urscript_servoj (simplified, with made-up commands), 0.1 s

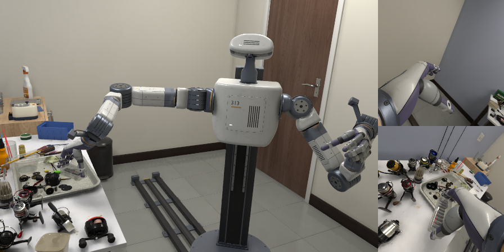R joints 99 77 -107 91 54 -98 128, 480 -625 144, 14 -11 -98, -37 -93 5, 96, tips 9 -10 122, 22 108 123, 3 105 122, -14 105 120, -30 108 100. L joints 19 35 23 126 70 -70 51, 516 274 345, 39 -82 -41, -91 -29 -29, 96, tips 15 12 123, 21 -106 124, 4 -106 125, -13 -107 122, -28 -104 102. Torso joints 615. Base. Camera 1471 -4 671, -94 -17 -29, -19 98 4
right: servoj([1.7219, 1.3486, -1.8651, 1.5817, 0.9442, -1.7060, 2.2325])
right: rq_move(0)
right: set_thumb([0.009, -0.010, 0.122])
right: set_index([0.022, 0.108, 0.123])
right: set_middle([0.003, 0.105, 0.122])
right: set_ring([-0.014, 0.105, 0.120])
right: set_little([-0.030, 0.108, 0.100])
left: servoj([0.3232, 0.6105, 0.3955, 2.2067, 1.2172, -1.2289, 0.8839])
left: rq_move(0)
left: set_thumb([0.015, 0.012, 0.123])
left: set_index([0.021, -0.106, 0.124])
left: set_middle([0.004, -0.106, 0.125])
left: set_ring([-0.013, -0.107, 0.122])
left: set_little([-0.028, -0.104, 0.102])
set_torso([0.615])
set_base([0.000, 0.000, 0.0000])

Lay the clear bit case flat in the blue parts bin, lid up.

right: servoj([1.7364, 1.4526, -1.8472, 1.6224, 0.8725, -1.5405, 1.9769])
right: rq_move(22)
right: set_thumb([0.006, -0.003, 0.123])
right: set_middle([0.004, 0.100, 0.123])
right: set_ring([-0.013, 0.097, 0.122])
right: set_little([-0.030, 0.109, 0.099])
set_base([0.000, 0.000, 0.0002])
